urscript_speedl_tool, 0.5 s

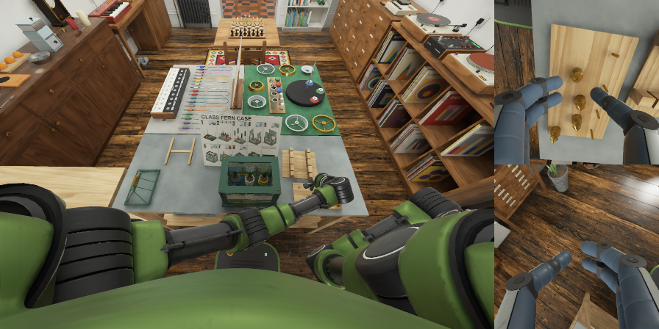R 666 616 59, 42 74 -52, -82 6 -57, 12, tips 0 -15 146, 12 14 147, -12 14 147. L 321 766 285, -1 100 0, -1 0 100, 34, tips 0 26 146, 12 -25 146, -12 -25 147. Base. Camera 846, 0 86 51, 100 0 0

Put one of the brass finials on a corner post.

speedl(in_tool([0.000, 0.000, 0.000, 0.00, 0.00, 0.00]), a=5) # right
rq_move(232) # right
set_thumb([0.000, 0.000, 0.000]) # right
set_index([0.000, 0.000, 0.000]) # right
set_middle([0.000, 0.000, 0.000]) # right
speedl(in_tool([0.005, 0.004, 0.085, -0.02, -0.01, 0.00]), a=5) # left
rq_move(186) # left
set_thumb([0.000, 0.000, 0.000]) # left
set_index([0.000, 0.000, 0.000]) # left
set_middle([0.000, 0.000, 0.000]) # left
set_base([0.000, 0.000, 0.000])
